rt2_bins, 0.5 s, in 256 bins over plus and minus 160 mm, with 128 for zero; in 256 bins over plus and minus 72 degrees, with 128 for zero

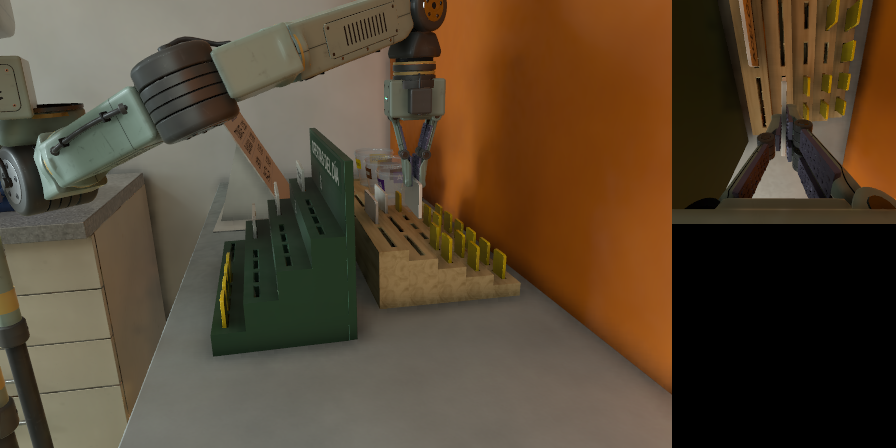R 737 -259 192, 0 0 -100, 92 -39 0, 4. Base. Camera 268 -890 359, 44 85 -30, 88 -47 -4

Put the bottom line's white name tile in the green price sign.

0 115 171 198 128 128 74 255 128 128 128
